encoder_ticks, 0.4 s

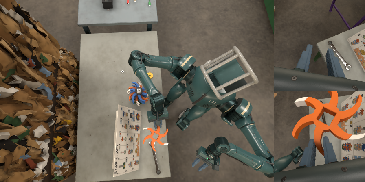R joints 117 45 -85 109 -72 72 14, 447 -79 323, 33 46 -82, 82 -58 0, 17. L joints 122 56 -90 125 -104 92 77, 462 226 317, 70 13 -71, 18 -98 0, 31. Torso joints 282. Base. Camera 581 -133 1332, -19 -17 -97, -69 72 1
3379,2564,1079,3289,1234,2868,2204,17,3438,2680,1021,3471,862,3098,2928,31,282,0,0,2048

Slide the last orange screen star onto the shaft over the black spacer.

3379,2567,1081,3292,1232,2865,2204,0,3439,2679,1021,3472,862,3099,2929,31,282,5,-3,1955
